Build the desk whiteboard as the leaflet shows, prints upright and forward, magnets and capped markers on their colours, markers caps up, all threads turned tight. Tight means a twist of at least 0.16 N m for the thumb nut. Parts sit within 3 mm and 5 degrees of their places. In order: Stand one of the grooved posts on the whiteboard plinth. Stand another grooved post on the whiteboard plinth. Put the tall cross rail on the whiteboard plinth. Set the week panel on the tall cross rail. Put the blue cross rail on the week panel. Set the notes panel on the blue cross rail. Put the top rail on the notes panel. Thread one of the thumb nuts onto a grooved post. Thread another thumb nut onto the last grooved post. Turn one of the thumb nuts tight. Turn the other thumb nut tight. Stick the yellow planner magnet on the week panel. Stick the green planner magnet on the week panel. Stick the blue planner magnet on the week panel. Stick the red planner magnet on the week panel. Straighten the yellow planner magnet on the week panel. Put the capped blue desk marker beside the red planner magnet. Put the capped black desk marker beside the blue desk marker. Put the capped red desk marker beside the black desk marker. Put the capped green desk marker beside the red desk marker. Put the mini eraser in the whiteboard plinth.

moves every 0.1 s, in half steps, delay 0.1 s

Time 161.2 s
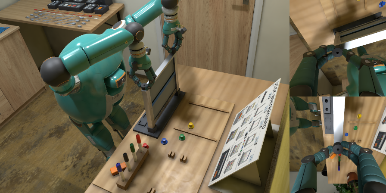C541 R474669464500600499580499439018t500481645i512516646m488516646e411615423 L510668525499600501412500453016t500519645i512484646m488485646e518633595

R502502500500608500500e504500501 L500500500500608502500e502502498
R500500500500608500500 L500500500500606500500e498496500
R500500500500608500500e502500502 L500500500498608500500e497494505
R500500500500608500500 L500500502498608500500
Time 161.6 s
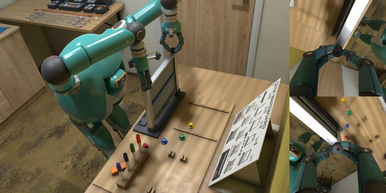C541 R474669464499600499510499401018t500481645i512516646m488516646e412615424 L510668525500600502405500532016t500519645i512484646m488485646e518633595

R500500500500600500500 L500500500500606500500e502504500
R500500500498562500500 L500500500500606500500e499498504
R500500500500522500500 L500500500500598502500
R500500500500504500500 L500500500500562502500e502504500
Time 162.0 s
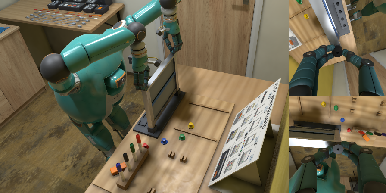C541 R474669464498600499462499407018t500481645i512516646m488516646e411613426 L510668525501600501456500590016t500519645i512484646m488485646e519635595

L500500500500522500500
R500500500
hold
Rt500512496i500491497m500492497 Lt500486494i500511496m500512495
